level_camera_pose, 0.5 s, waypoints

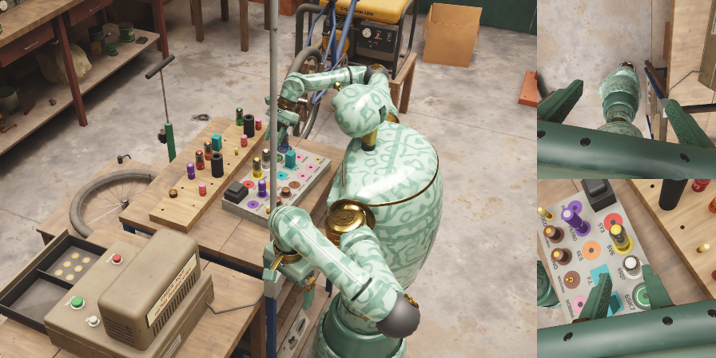R 10 1227 1713, -38 84 -40, -71 1 70, 41. L 42 1056 882, 0 100 1, -72 0 69, 110. Base. Camera 1390, 0 64 77, 100 0 0
R502807678462584460429501570041 L510764470500600501428500569110 B500500500

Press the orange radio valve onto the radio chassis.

R459808689446584489481501598041
